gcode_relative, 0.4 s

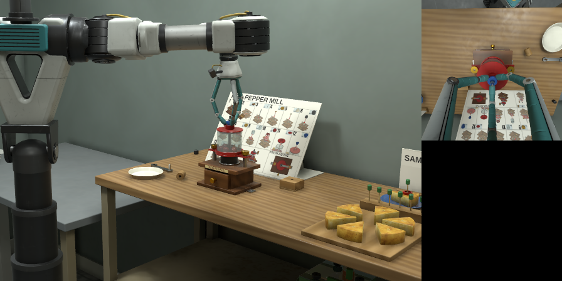R 340 -562 221, 2 -4 -100, 95 30 1, 18, tips 0 -14 199, 14 9 199, -13 9 199. Base. Camera -1521 -477 566, 98 -1 -21, -1 -100 1

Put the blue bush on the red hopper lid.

G91 G1 X0.4 Y0.6 Z19.4 A0.0 B0.0 C0.0 S23.8
M100 (thumb) -0.5 -7.3 1.6
M100 (index) 10.5 5.6 2.7
M100 (middle) -9.0 3.9 2.3
